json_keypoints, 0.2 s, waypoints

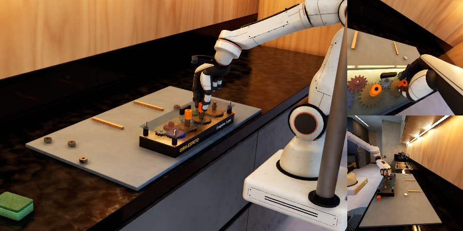R 476 -48 124, 2 1 -100, 77 -64 1, 15, tips 22 47 176, 35 84 179, 8 83 177, -15 61 79, -31 60 72. Base. Camera -362 1471 736, 50 -79 -36, -83 -55 5
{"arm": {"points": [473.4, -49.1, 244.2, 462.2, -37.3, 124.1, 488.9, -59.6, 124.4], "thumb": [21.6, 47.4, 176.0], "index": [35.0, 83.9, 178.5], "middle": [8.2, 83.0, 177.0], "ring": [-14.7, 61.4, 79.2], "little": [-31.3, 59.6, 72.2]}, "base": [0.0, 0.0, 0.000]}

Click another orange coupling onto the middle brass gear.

{"arm": {"points": [473.4, -48.7, 244.9, 461.8, -36.5, 124.8, 489.7, -59.7, 125.2], "thumb": [21.6, 47.0, 175.8], "index": [35.0, 85.9, 178.5], "middle": [8.2, 83.8, 176.9], "ring": [-14.2, 61.3, 79.4], "little": [-30.7, 59.5, 72.2]}, "base": [0.0, -0.1, 0.000]}
